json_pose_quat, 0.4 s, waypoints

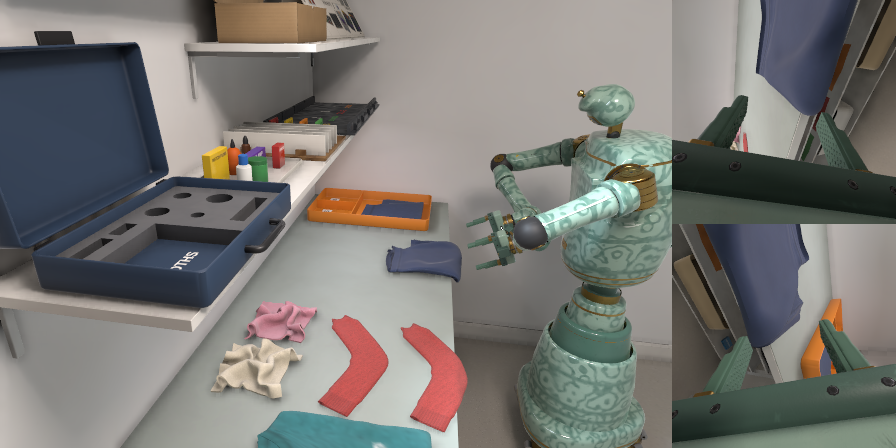R 456 -87 882, 91 1 -42, 42 -1 91, 75. L 457 99 879, 91 1 -42, -42 1 -91, 76. Base. Camera 612 1639 1606, 20 -90 -38, -98 -22 0
{"right": {"position": [0.456, -0.087, 0.882], "rotation": [0.377, 0.596, 0.595, 0.386], "gripper": 0.075}, "left": {"position": [0.457, 0.099, 0.879], "rotation": [0.384, -0.596, 0.598, -0.375], "gripper": 0.076}, "base": [0.000, 0.000, 0.000]}

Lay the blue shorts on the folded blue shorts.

{"right": {"position": [0.454, -0.094, 0.822], "rotation": [0.458, 0.538, 0.533, 0.466]}, "left": {"position": [0.453, 0.096, 0.818], "rotation": [0.464, -0.537, 0.539, -0.453]}}
